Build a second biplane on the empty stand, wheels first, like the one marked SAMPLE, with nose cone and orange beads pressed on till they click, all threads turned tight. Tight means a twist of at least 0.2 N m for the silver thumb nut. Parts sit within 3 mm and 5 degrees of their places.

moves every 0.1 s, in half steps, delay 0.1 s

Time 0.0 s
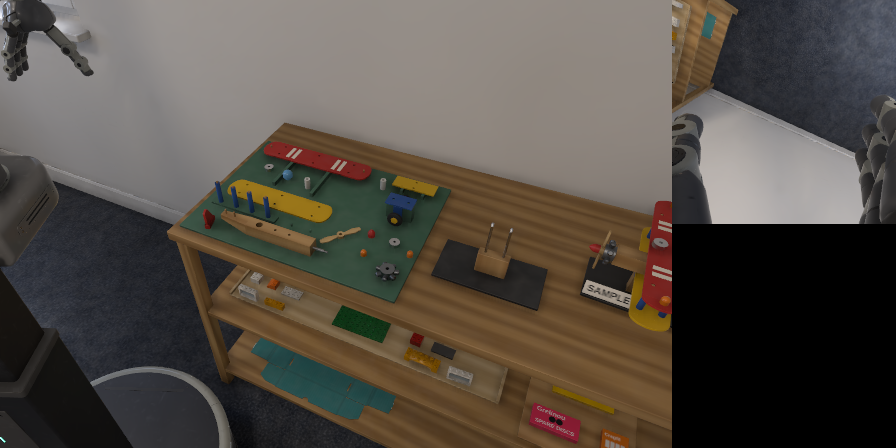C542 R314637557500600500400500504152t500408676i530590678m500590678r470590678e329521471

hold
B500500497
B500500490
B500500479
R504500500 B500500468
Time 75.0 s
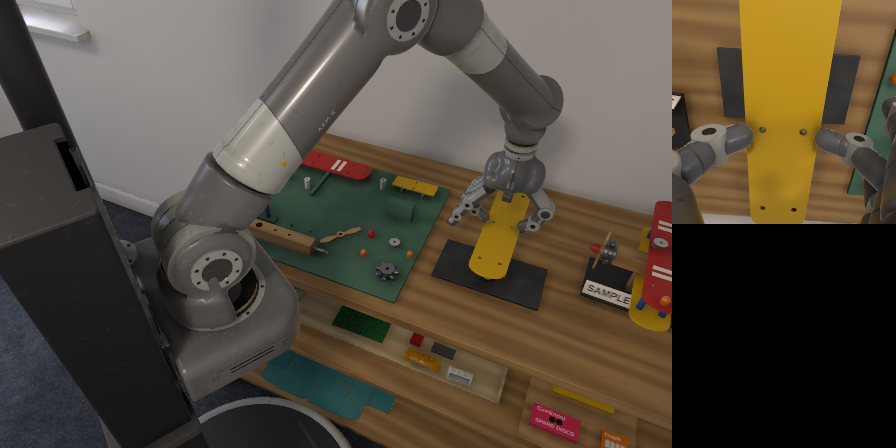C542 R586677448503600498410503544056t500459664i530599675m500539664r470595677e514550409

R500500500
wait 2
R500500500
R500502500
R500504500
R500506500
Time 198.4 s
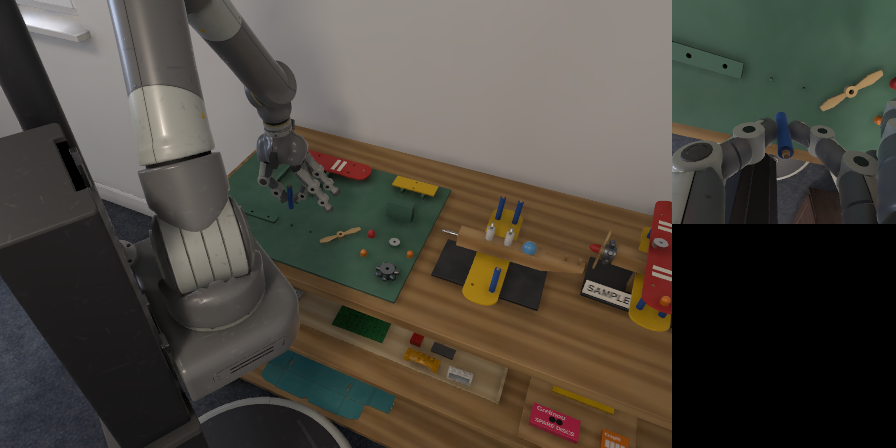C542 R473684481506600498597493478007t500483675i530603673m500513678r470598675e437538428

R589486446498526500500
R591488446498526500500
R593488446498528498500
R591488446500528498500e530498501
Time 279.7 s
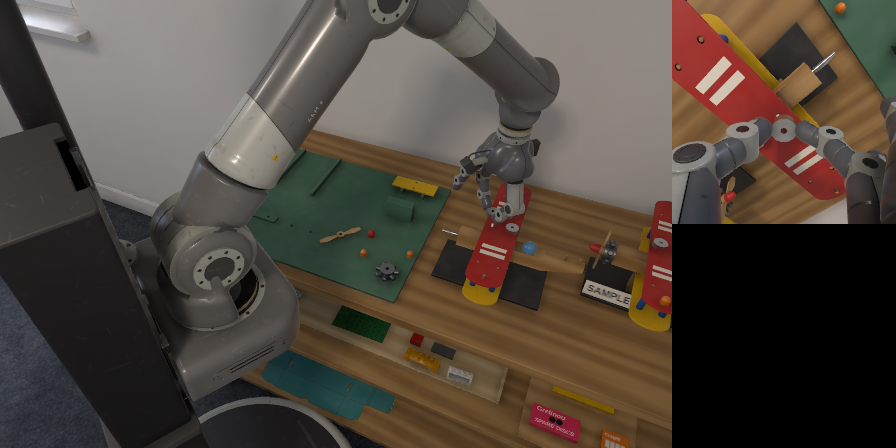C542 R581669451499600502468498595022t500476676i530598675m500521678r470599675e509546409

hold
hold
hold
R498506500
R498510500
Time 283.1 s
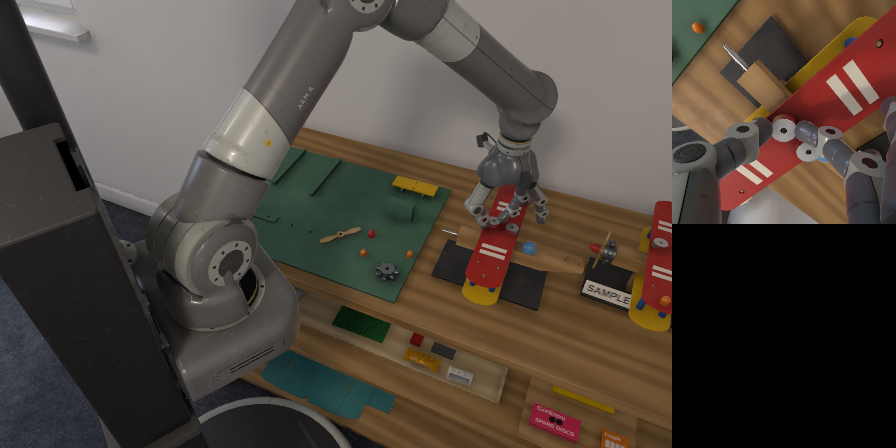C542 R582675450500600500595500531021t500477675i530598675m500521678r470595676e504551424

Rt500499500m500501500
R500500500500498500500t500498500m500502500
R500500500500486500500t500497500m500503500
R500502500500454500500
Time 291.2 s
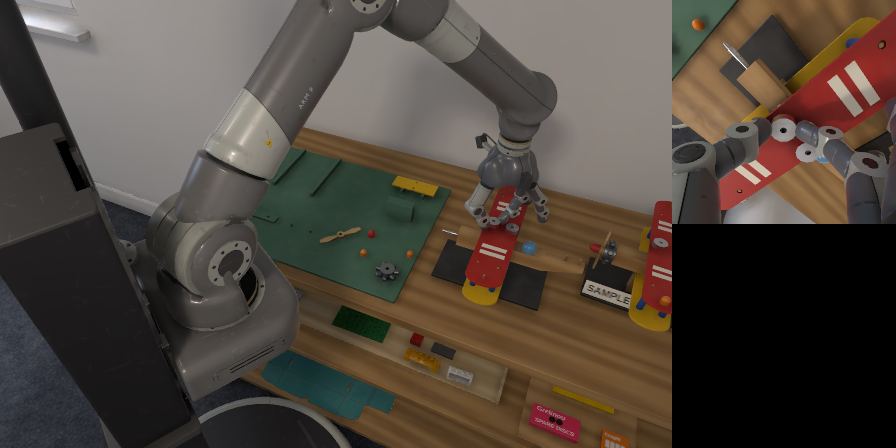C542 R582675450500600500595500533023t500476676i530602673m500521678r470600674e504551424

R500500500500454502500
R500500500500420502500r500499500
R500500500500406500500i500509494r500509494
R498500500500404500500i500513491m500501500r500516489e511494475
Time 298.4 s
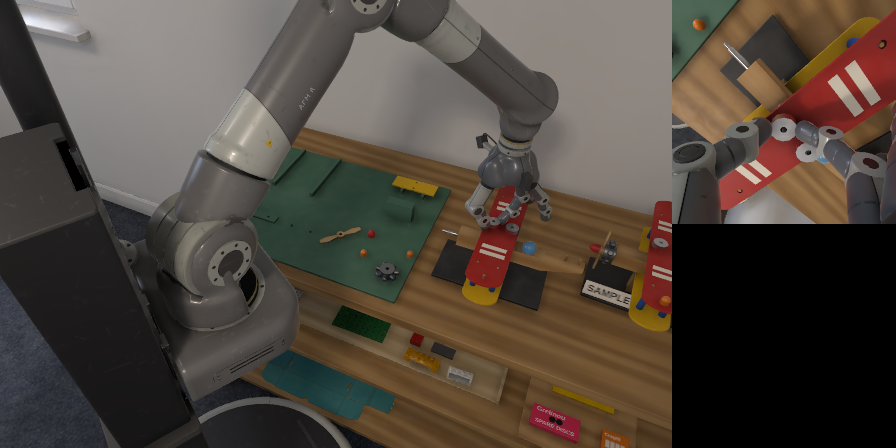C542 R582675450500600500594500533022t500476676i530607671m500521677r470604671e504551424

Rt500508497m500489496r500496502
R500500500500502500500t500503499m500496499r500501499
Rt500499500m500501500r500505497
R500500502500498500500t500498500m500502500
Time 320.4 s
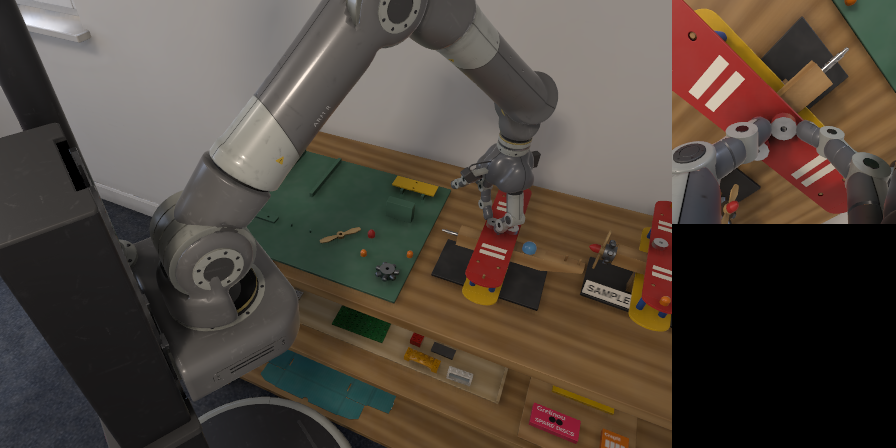C542 R582675450500600500471500596024t500476676i530621660m500523678r470620661e512549410

R500502500500580500500t500510496i500494505m500484494r500494505e485502529
R500500500500594500500i500492506r500491507
R498500500500598500500t500510497i500492506m500484495
R500500500500598500500i500493505m500485495r500492506
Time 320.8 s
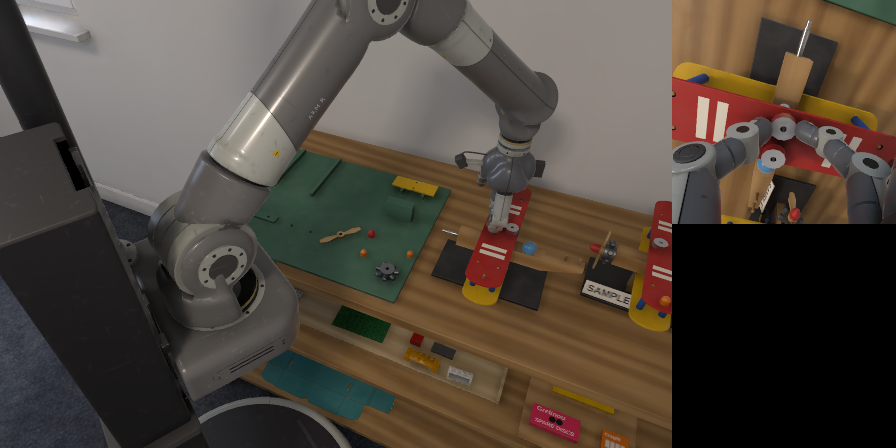C542 R582675450500600500532500595021t500477675i530614666m500521677r470616665e509549415

R500500500500596500500i500493505r500492505
R500500500500596500500i500494504r500492505
R498500500500588500500
R500500500500554500500i500499500r500495503
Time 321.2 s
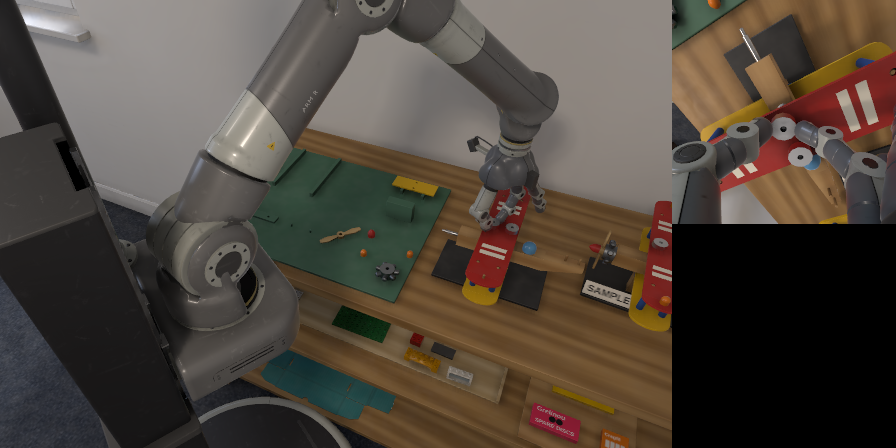C542 R582675450500600500583500555020t500477675i530608670m500521678r470607670e506550421

R500500500500518500500i500499500r500494503
Ri500498501
Ri500495503r500496502
Rt500507497i500496502m500489496
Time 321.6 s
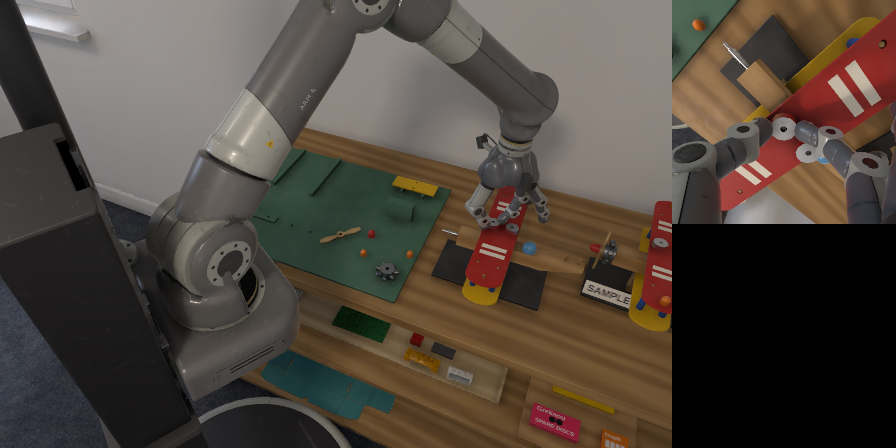C542 R582675450500600500594500533020t500477675i530605671m500521678r470601674e505551423

R500500500500500500500t500502499i500500499m500496499r500501500
R500500500500502500500t500499500i500503498m500501500r500502499
R500498502500500500500t500498500m500502500
R500498502500488500500t500497500m500503500
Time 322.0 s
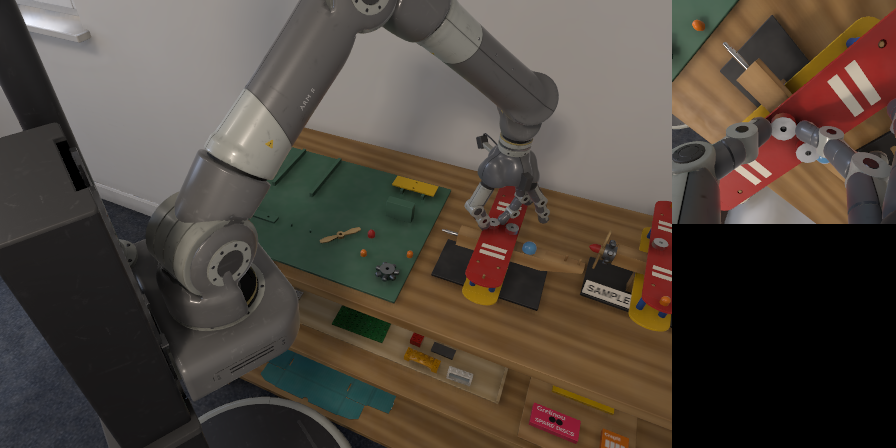C542 R582675450500600500595500532023t500476676i530604672m500522678r470601674e505551423

R500500500500454500500
R500500498500420500500
R500500498500406500500i500508495m500501500r500510494e511494475
R500500500502404500500i500513491m500501500r500515490
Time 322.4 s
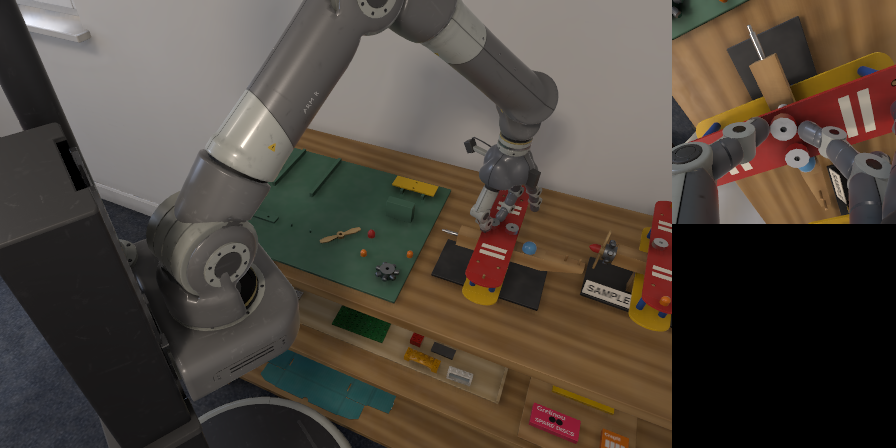C542 R582675450500600500572500570028t500473676i530605671m500524678r470602673e506550420

R500500500500404500500t500499500i500515489r500516490
R502498498500406500500i500512491m500501500r500514490
R500500500500406500500i500508494r500510492
R500500500500412500500t500504500i500505496m500496500r500507494
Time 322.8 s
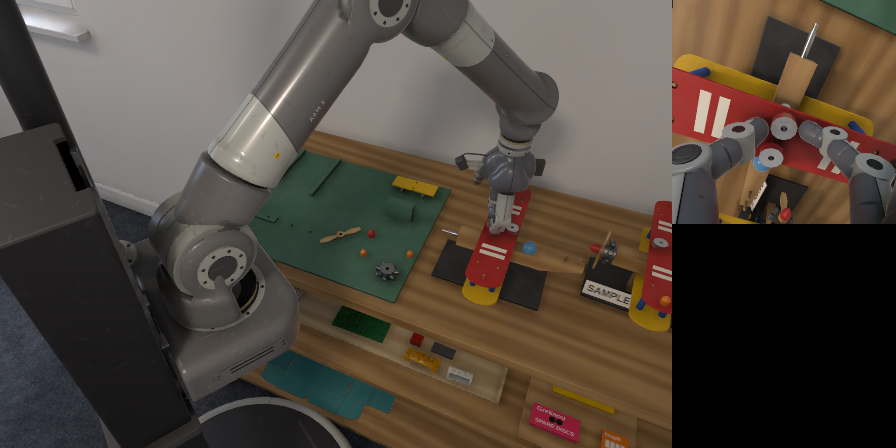C542 R582675450500600500506500600029t500473676i530622660m500525678r470619662e510549414

R500500500500442500500
R500500500500478500500m500495500
R498502500500498500500t500504500m500501500
R498502500500512500500t500501500m500496499
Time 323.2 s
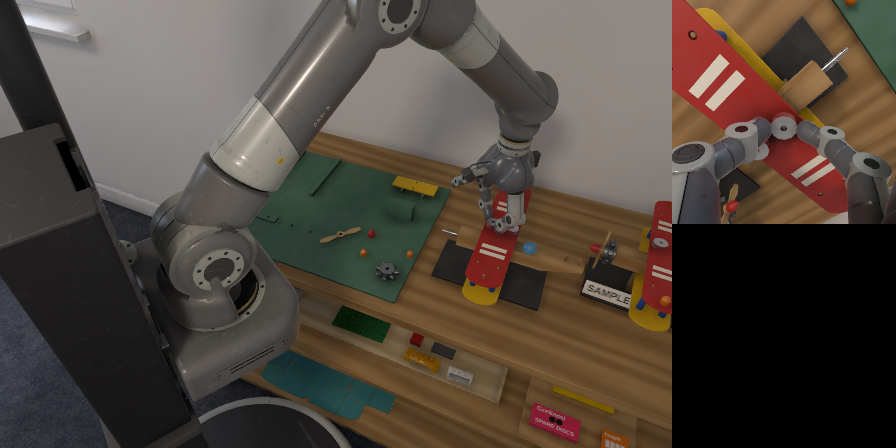C542 R582675450500600500469500595024t500475676i530624657m500523678r470624657e512549410

R500500500500548500500t500505498i500497502m500490496r500496504
R500500500500582500500t500508497i500493506m500483494r500493506
R500502500500594500500t500509497i500492507r500493506e482502533
R500500500500596500500t500510497i500492506m500484495r500492506
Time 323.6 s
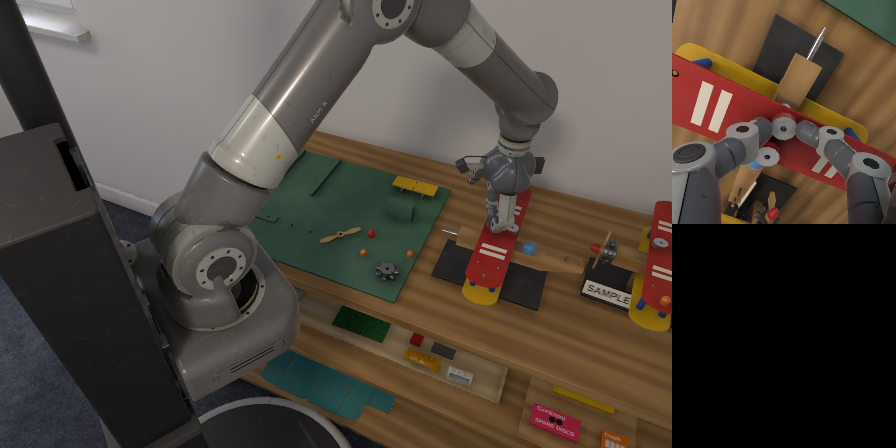C542 R582675450500600500513500599021t500477675i530620661m500521677r470620661e510549413

R498500500500596500500i500492506r500492506
R498500500500596500500i500492506m500485495r500492506
R500500500500596500500i500492505r500492505
R500500500500590500500t500509497i500492505r500492505
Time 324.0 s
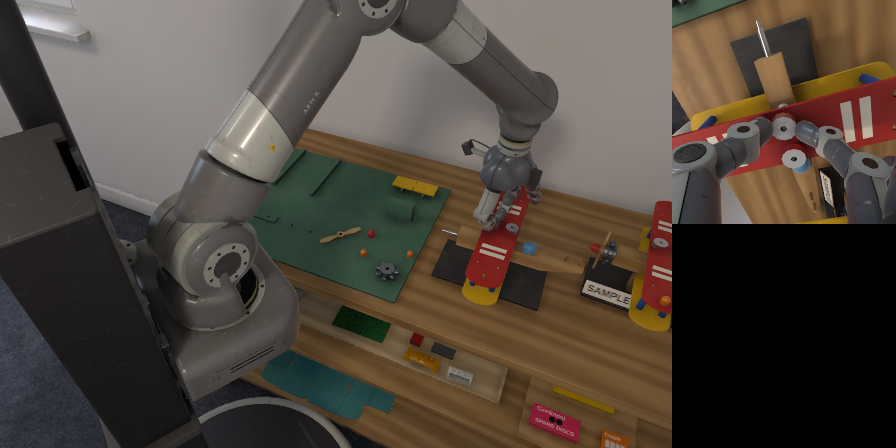C542 R582675450500600500578500563020t500477675i530612668m500521678r470611668e506550420

R500500500500556500500i500496502r500493504
Ri500495503r500493504
Ri500495503r500494503
Ri500494503r500495503
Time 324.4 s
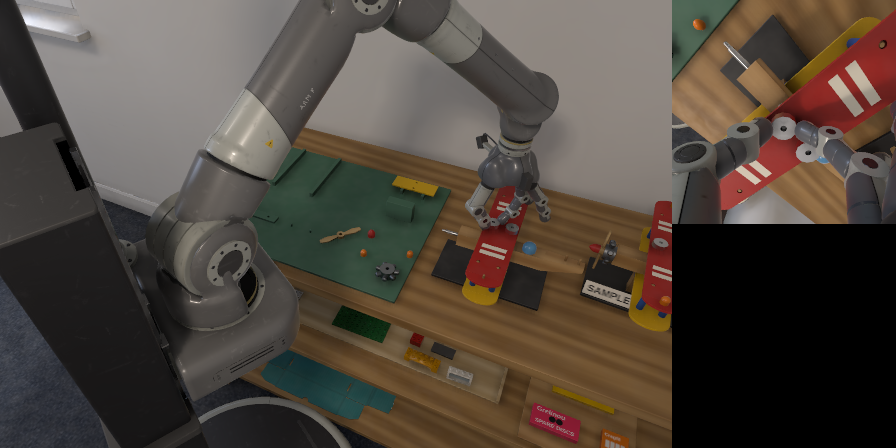C542 R582675450500600500594500533021t500477675i530604672m500521678r470603673e505551423

Rt500507498i500498501m500488496
R500500502500502500500t500502499i500502499m500496499r500501499
R500500502500504500500t500499500i500504498m500501500r500503498
R500500500500500500500t500498500m500502500r500503498
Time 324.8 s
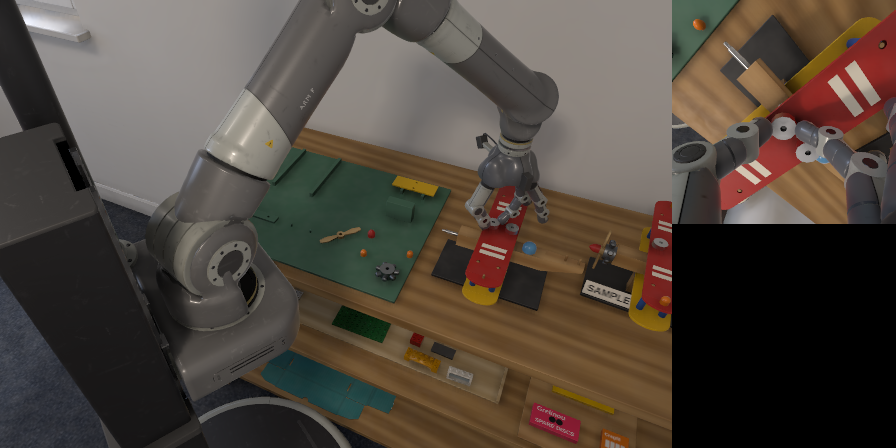C542 R582675450500600500595500533022t500476676i530602674m500521678r470600674e505551424

R500500500500488500500t500497500m500503500
R500500500500454500500
R500500500502420500500
R500500498502406500500i500508495m500501500r500509495
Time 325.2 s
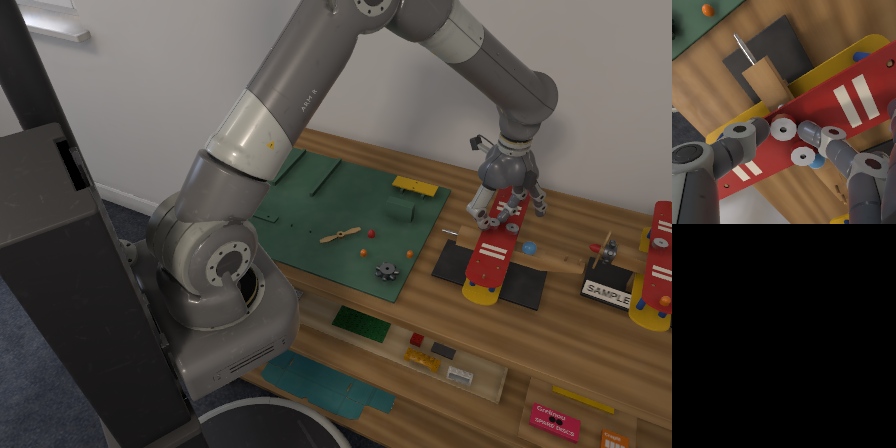C542 R582675450500600500583500555027t500473676i530603673m500524678r470602673e505551422

R500500498500404500500i500514491m500501500r500515490
R500500500500404500500i500514490r500516489e511496479
R500498500500404500500t500499500i500511491r500514490
R500498500500406500500r500509493
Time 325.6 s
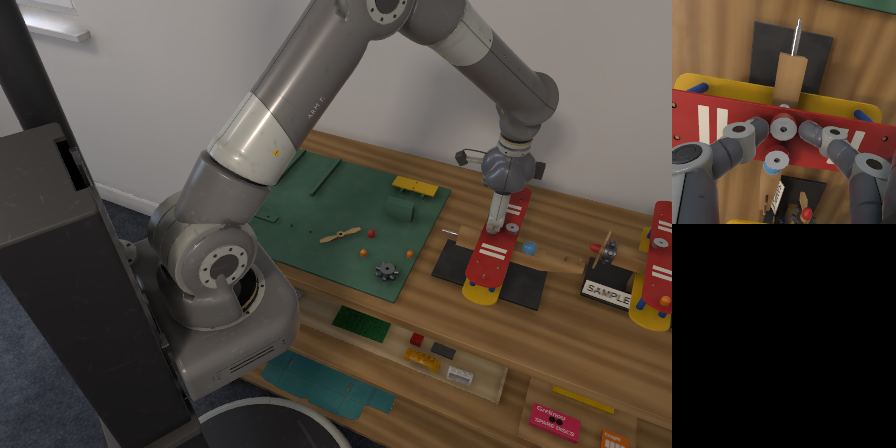C542 R582675450500600500523500597029t500473676i530616664m500525678r470616664e509549416

R502500500500412500500t500504500i500509492m500496500r500507494
R500506500500442500500m500495500
R500508500500478500500m500495500r500502498
R500506500t500501500m500499500
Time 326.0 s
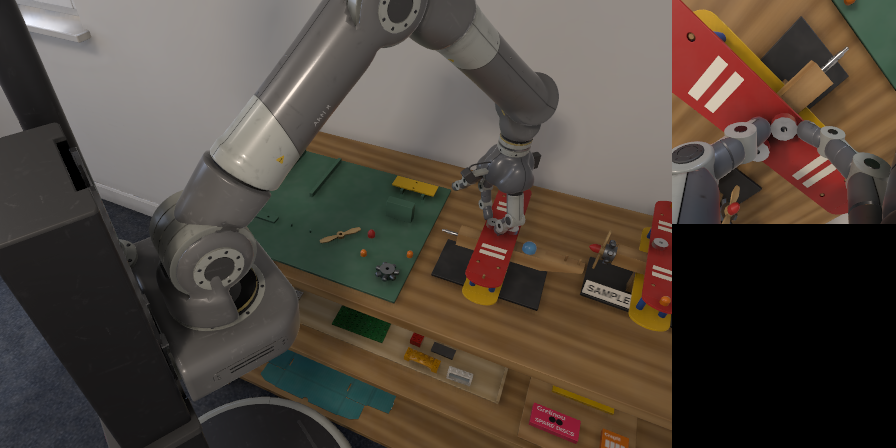C542 R582676450500600500471500596025t500475676i530618662m500523678r470624657e512549411

R498506500500504500500t500507498i500503497m500487496r500497503
R498506500500506500500t500516494i500499500m500475490r500493506
R500506500500512500500t500522490i500495504m500466483
R500506498500544500500i500494505m500467484r500492506
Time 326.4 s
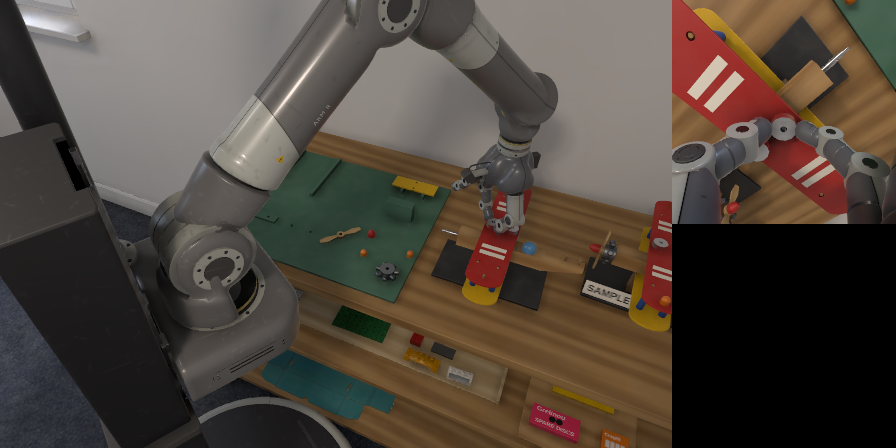C542 R582676450500600500471500596021t500476675i530617664m500521678r470621660e512549411

R498504498500578500500t500522491i500495504m500467484r500492506
R498504500500594502500i500496502r500492506
R498504500500596502500t500521492i500497502r500492505
R496504502500596500500i500498501r500492505
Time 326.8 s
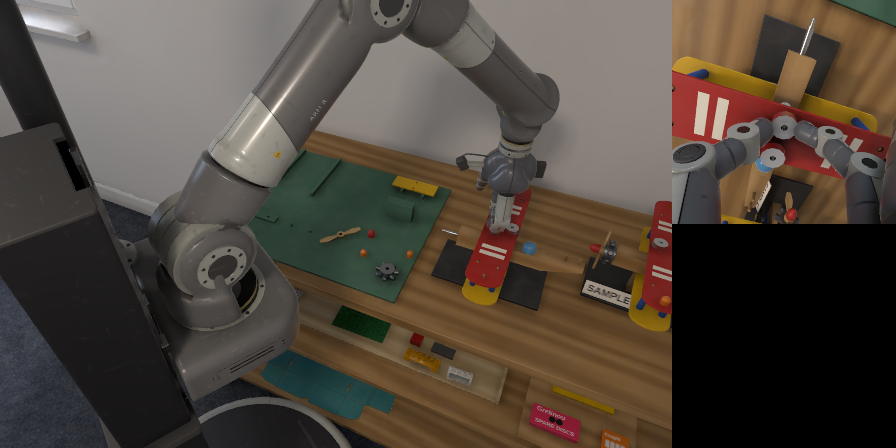C542 R583676450500600500519500598019t500478675i530611668m500520677r470613666e510550415

R494504504500596500500i500501499r500492505
R494504504502596500500r500492505
R498504502500590500500r500492505e480508533
R498504502500556500500
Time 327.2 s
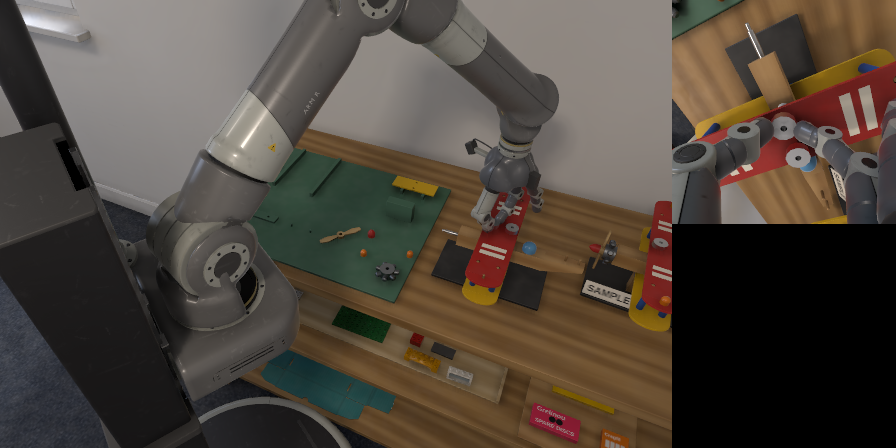C542 R582676450500600500579500561018t500478675i530604673m500520677r470604672e507550420

R498504504500522500500
hold
Ri500505497r500500499
Rt500515494i500504498m500475489
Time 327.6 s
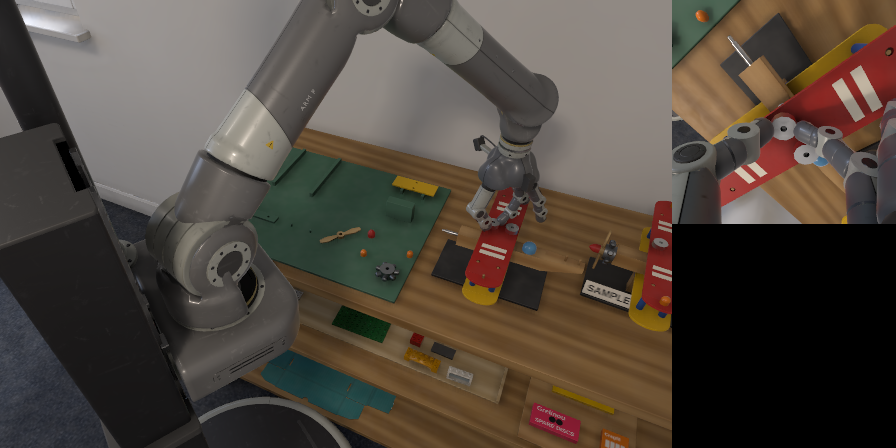C542 R582676450500600500592500540018t500478675i530603673m500520677r470598675e505551423

R500500504500504500500t500505498i500501499m500491497r500501500
R500496504t500499500i500498501m500501500r500501500
R498496502500502500500t500498500m500502500
R498496502502492500500t500498500i500496503m500503500
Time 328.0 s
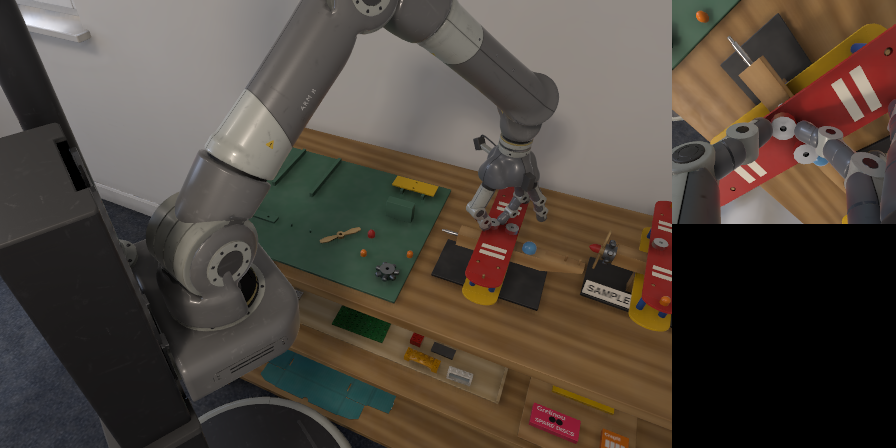C542 R582676450500600500592501540021t500476675i530604673m500521678r470599675e505551423

R500498502502458500500
R500500500500424500500t500498500i500501500m500502500r500503498
R502500498500410498500i500510493r500511494
R500500498500410498500
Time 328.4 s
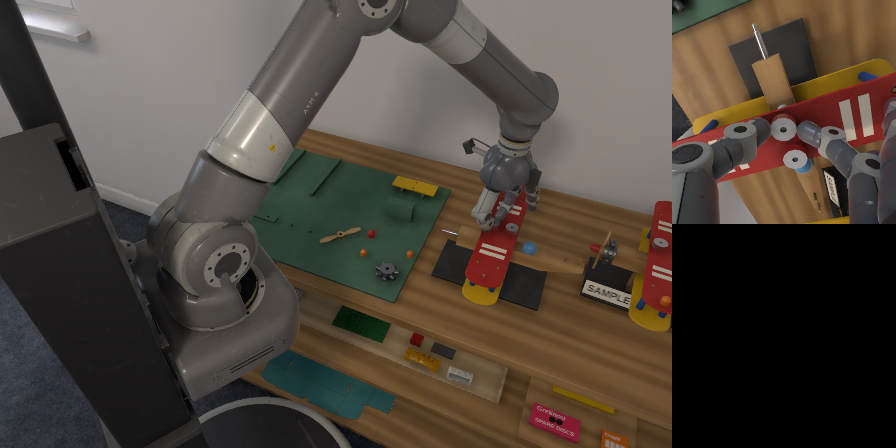C542 R582675450500600500574500567025t500475675i530601674m500523678r470599675e506550420

R500498500500410500500
R500500500500410500500i500506496r500507494
R500500500500410500500t500499501i500513490m500501500r500510492
R500500500500414500500t500502501i500519485m500497500r500515488
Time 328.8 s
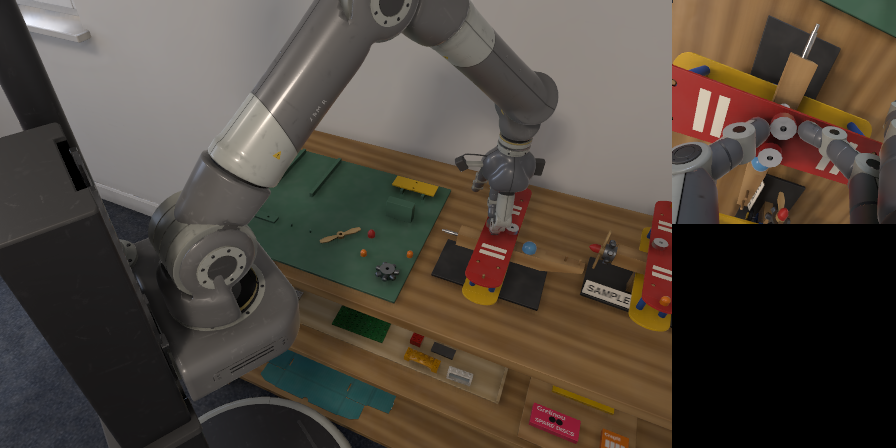C542 R582675450500600500504500600027t500474675i530606671m500524678r470611668e510549413

R502504500500444500500t500503501m500496500
R500508500500478500500t500504500
R500508500t500505500m500501500
R500506500500504500500t500504499i500505496m500494498
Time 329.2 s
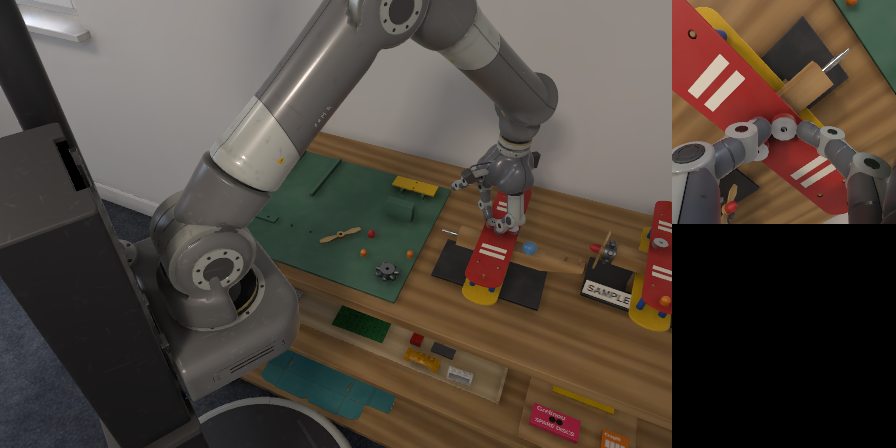C542 R582676450500600500469500595024t500475676i530619662m500522678r470624657e512549410

R500506500500506500500t500512496i500501499m500480493r500496503
R500506502500512500500t500519492i500497503m500468486r500493506e496504510
R500506500500538502500t500521491i500492507m500467484r500492507
R498504500502564502500t500521491m500467484r500492506
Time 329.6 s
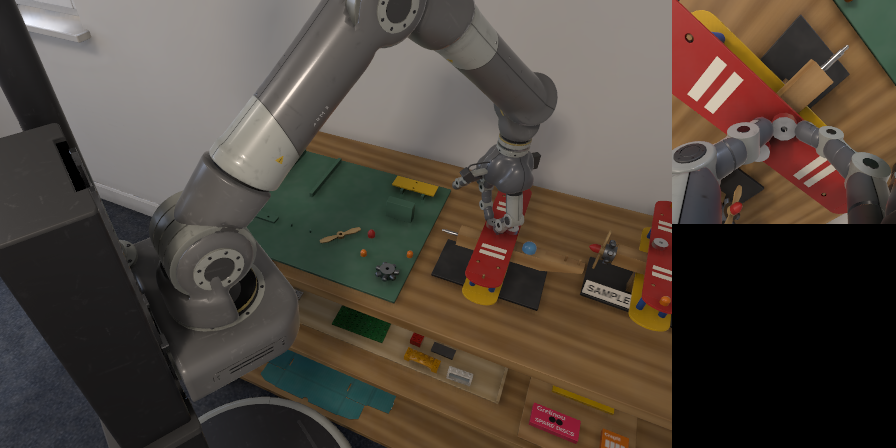C542 R582676450501600500473501596020t500477675i530621660m500521677r470621660e512549411

R498504500502576500500i500492506r500492506
R494504500500580500500i500493505m500468485r500492506
R492504502500580502500r500492505
R492504502502574502500i500499501r500492505
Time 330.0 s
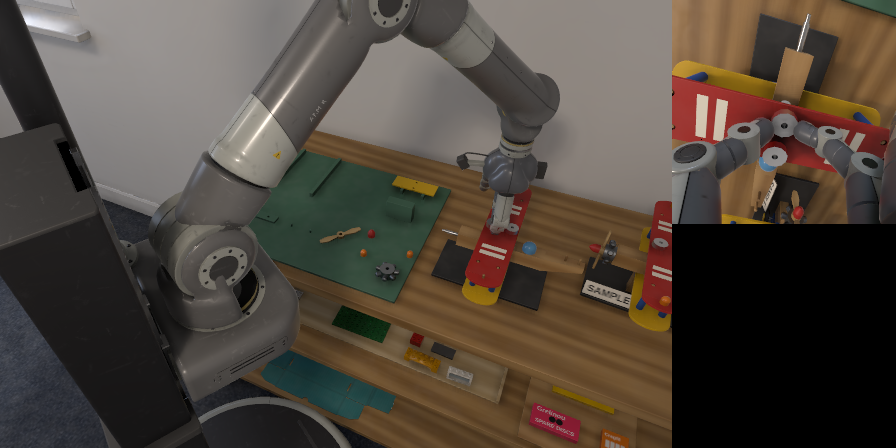C542 R583676450501600500532500595018t500478675i530608670m500520677r470612668e510550415

R494504502500546500500r500496502
R496504502500518500500r500495503
hold
Rr500495503
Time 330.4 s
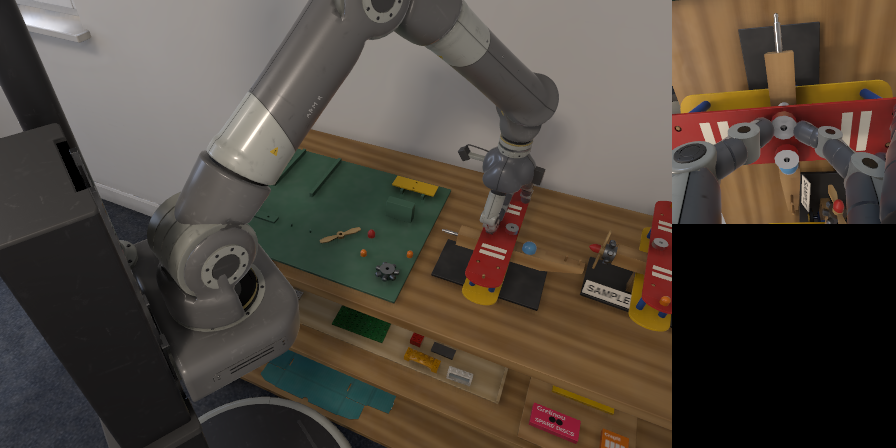C542 R582676450500600500556500583018t500478675i530608670m500520677r470604672e508550418

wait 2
Rt500516494m500476490
Rt500505498m500491497r500501500
Rt500499500m500501500
Rt500498500m500502500
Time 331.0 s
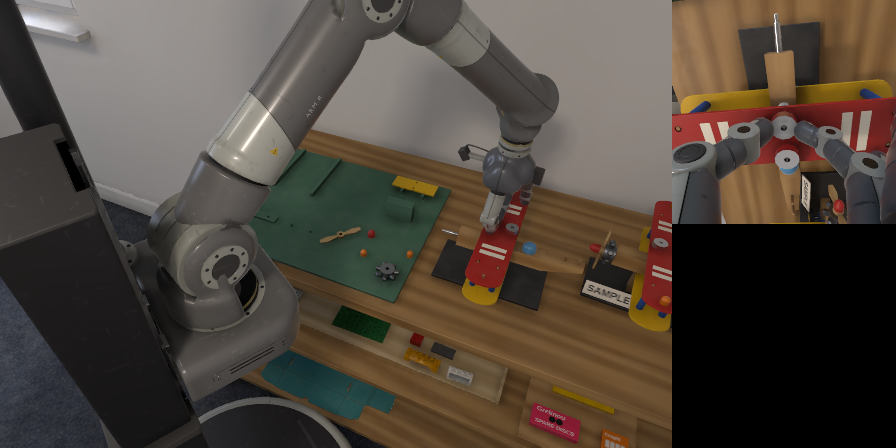C542 R582676450500600500556500583019t500478675i530608670m500520677r470601674e508550418

Rt500497500m500502500
hold
Rm500501500r500500499
R498500502
R498494502t500498501r500500499
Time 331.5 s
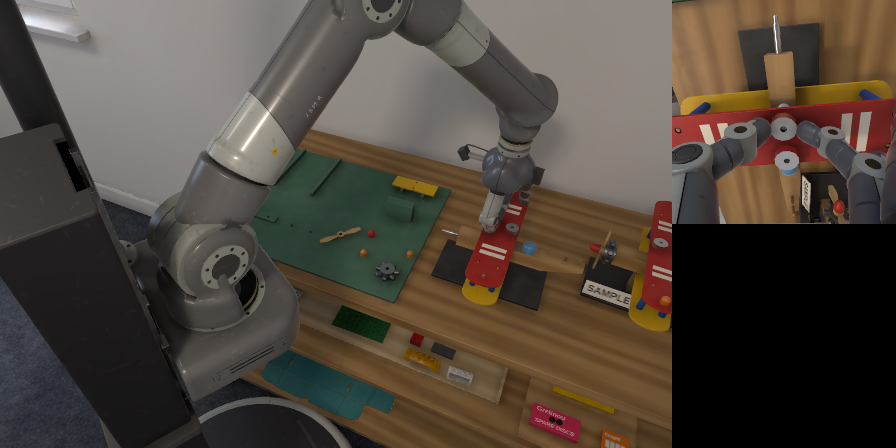C542 R582676450500600500556500583024t500475674i530608670m500523677r470601674e508550418

R498482504500504500500r500501500
R498474508500506500500t500499500
R493472516500508500500t500499500i500507495m500502500r500510494
R489476525500514500500t500495501i500512491m500506501r500511493
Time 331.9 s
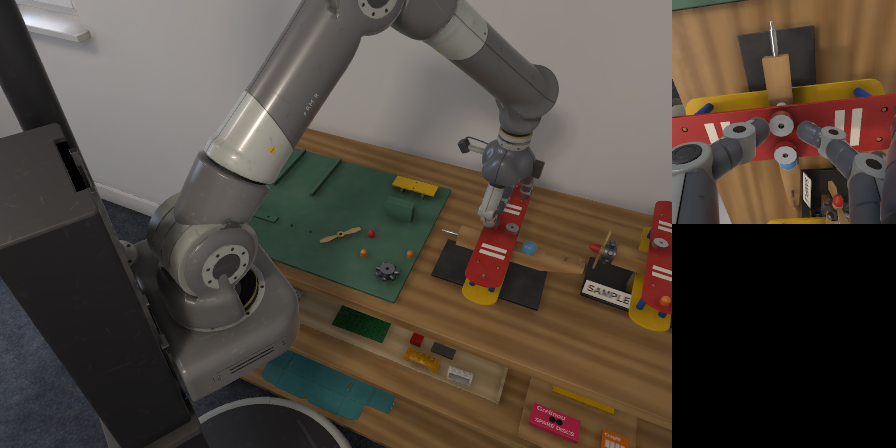C542 R581672451500600500559500581026t500474675i530608670m500523677r470603674e506549417

R486482535500518500500t500487501i500512491m500514501
R484490539500522500500t500479501i500510492m500521501r500514489
R482498541500524500500t500473500m500526500r500511491
R482502543500524500500t500470500i500505496m500529500e484508531
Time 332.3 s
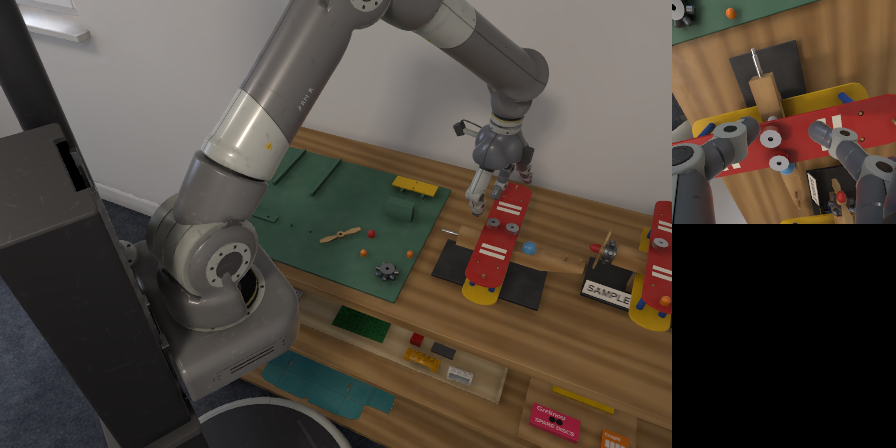C542 R578668459500600500571500571054t500461676i530621661m500538678r470616665e503548420

R482504545500524500500t500470500m500529500r500508493e484510533
R482506545500524500500t500474500m500526500r500505496
R482506541500522500500t500482499i500502498r500504496
R482508543502522500500t500489499r500502498
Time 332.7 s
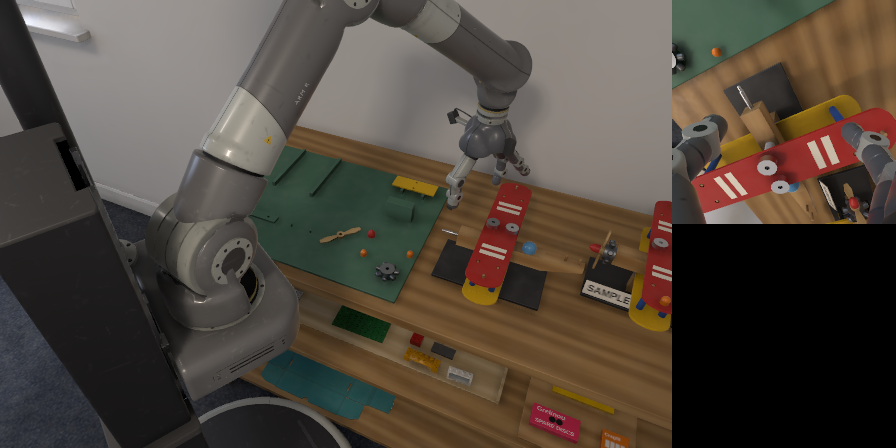C542 R574669469500600500583500556120t500429677i530623659m500572679r470623658e500550427

R482508545502524500500t500494499
R484508543500524500500
R482510541500522498500i500503497
R482510543500522498500t500499500
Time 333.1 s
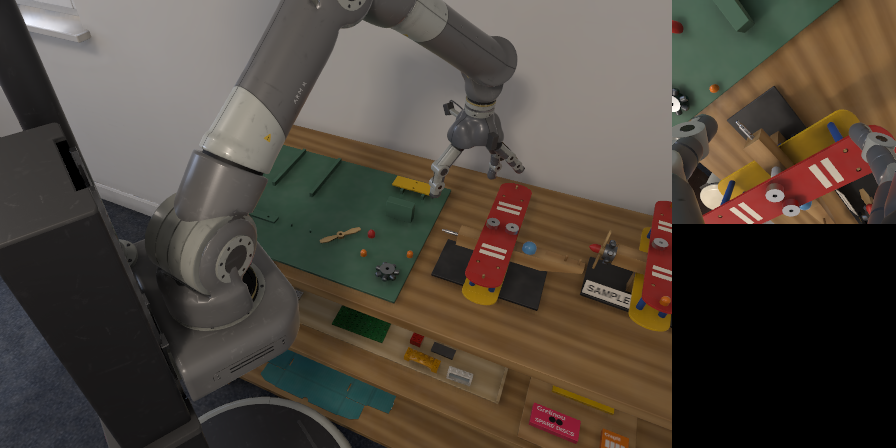C542 R570671479500600500592500540132t500422676i530623659m500577679r470625657e497553433

R482510543500522500500
R482512541500522500500
R482512541500524500500
R482512543502524500500
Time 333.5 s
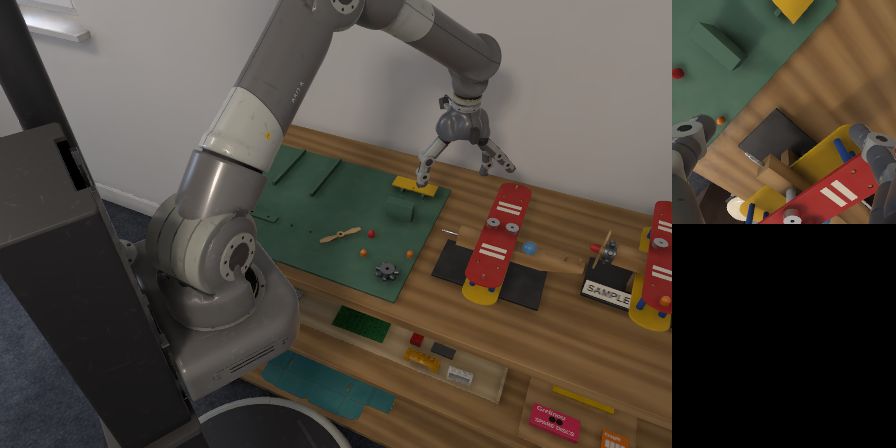C542 R566674488501600500597500523132t500421676i530622659m500577679r470625657e494557439

R484514543502522500500
R484514541500522498500
R482514541500522498500
R482516541500522500500
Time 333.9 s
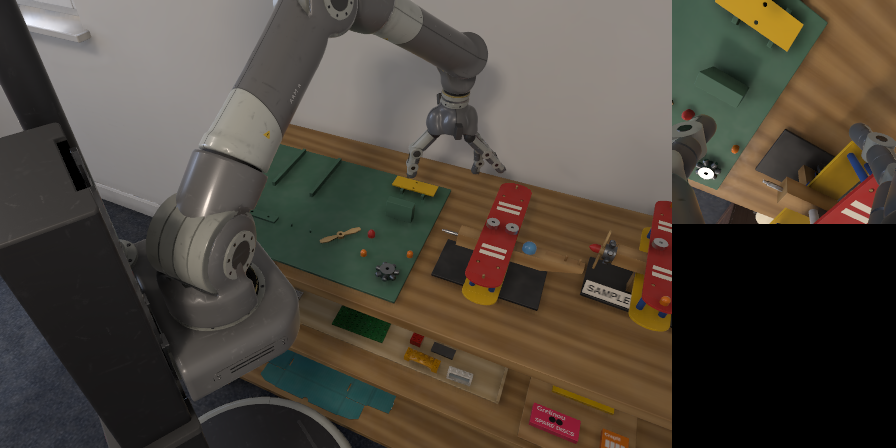C542 R563677497501600500600499507132t500421676i530622659m500577679r470625657e492562445

R484518539500522500500
R484518539502522500500
R482518541502520500500
R484520539500520498500
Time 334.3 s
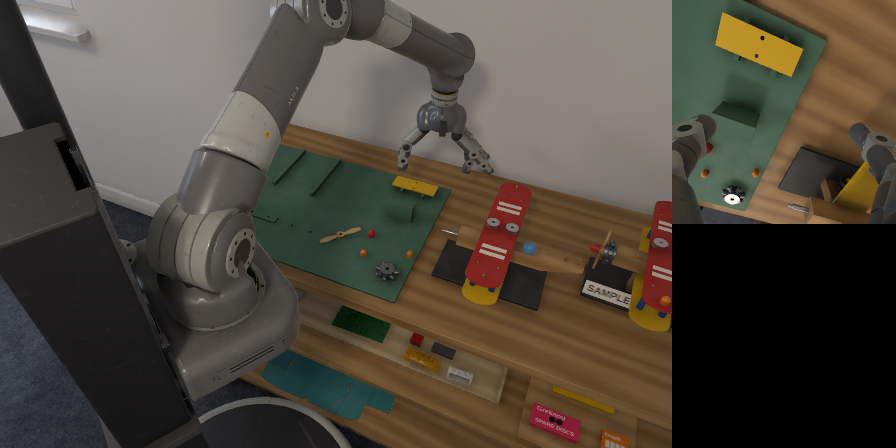C542 R559681507501600500599499487132t500421676i530622659m500577679r470625657e490568450

R486522539500520498500
R484522539500520500500
R484526535500520500500
R486530535502518500500
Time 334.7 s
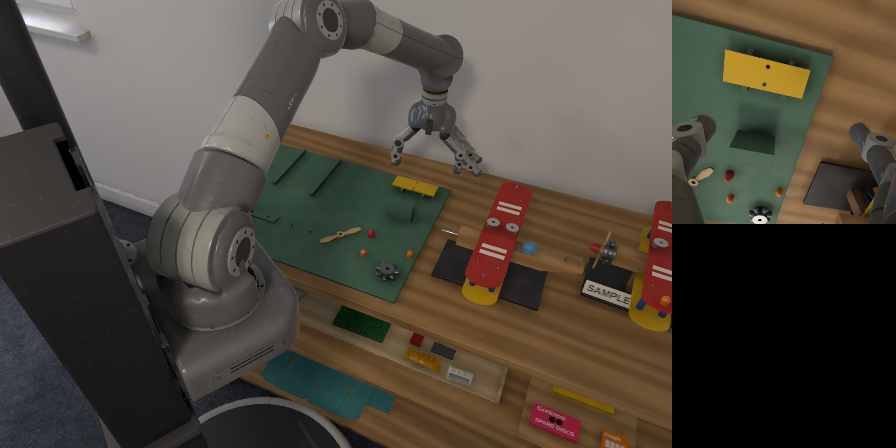C542 R555686516501600499596499472132t500421676i530622659m500577679r470625657e488575455

R486532531502516500500
R489532525500516500500
R491532522500512498500
R493530518502508498500
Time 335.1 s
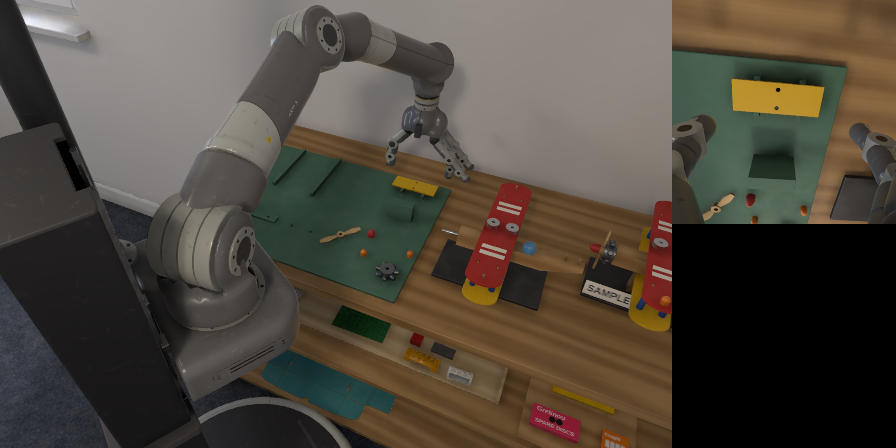C542 R552693523501600499591499459132t500421676i530622659m500577679r470625657e487583459

R498522510
R498514502500502500500
R500506502
hold
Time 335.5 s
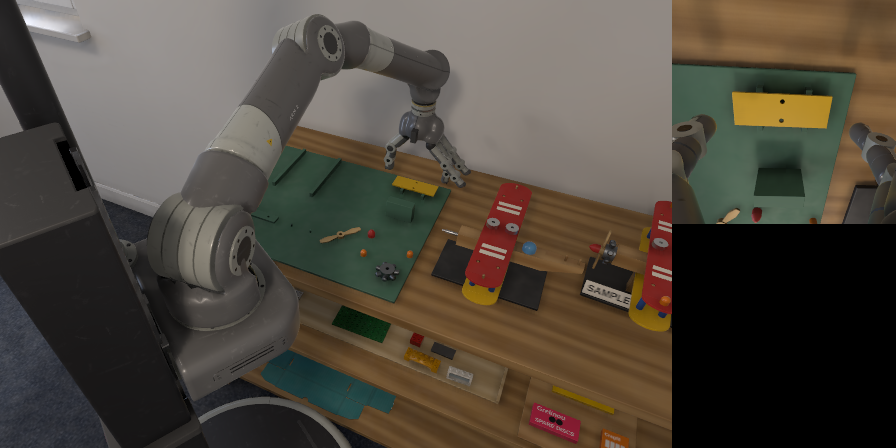C542 R552697524501600499590498456132t500421676i530622659m500577679r470625657e487588461

hold
hold
R498504500
R498510500
R500520498
